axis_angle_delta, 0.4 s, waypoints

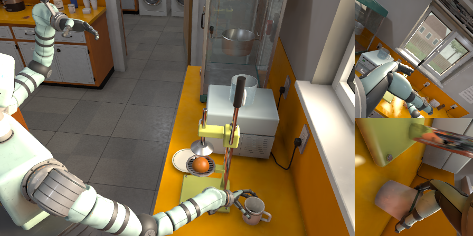R 582 -555 986, 25 -83 -50, 96 29 0, 81, tips 13 -10 103, 18 89 104, 3 90 105. L 335 54 1620, -46 -88 -13, -88 44 16, 81, tips 13 10 103, 18 -89 104, 3 -89 105. Camera -108 -762 1962, 59 52 -62, 66 -75 0

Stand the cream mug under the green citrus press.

right position: 0.0 -0.1 -0.1; gripper: 6.6; thumb: 0.0 1.1 0.1; index: 0.0 -1.2 0.1; middle: 0.0 -1.2 0.0
left position: 0.0 0.0 0.0; rotation: -0.42 -0.90 0.07 0.1
